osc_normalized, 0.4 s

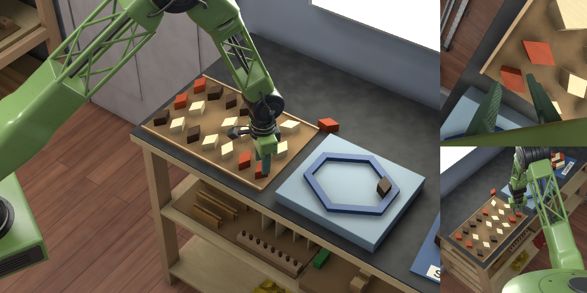R 803 -72 42, 0 0 -100, 21 98 0, 45. Base. Camera 121 -1264 1485, 30 64 -70, 89 -46 -4

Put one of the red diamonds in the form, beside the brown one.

[0.001, 0.000, -0.068, 0.000, 0.000, 0.000, 0.14, 0.000, 0.000, 0.000]
